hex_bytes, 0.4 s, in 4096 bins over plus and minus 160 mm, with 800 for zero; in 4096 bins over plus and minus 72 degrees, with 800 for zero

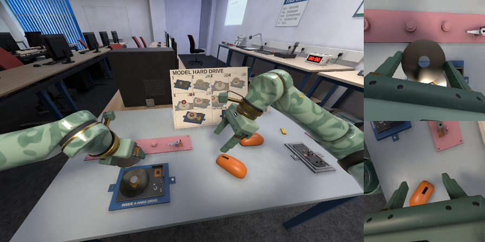R 138 311 299, -42 91 -1, -3 0 100, 75. L -187 349 264, 4 90 44, 100 0 -10, 93. Base. Camera 429, 0 61 79, 100 0 0

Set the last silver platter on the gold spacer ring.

80080080080080080051957A98B7277FB7FB80B2E9800800800
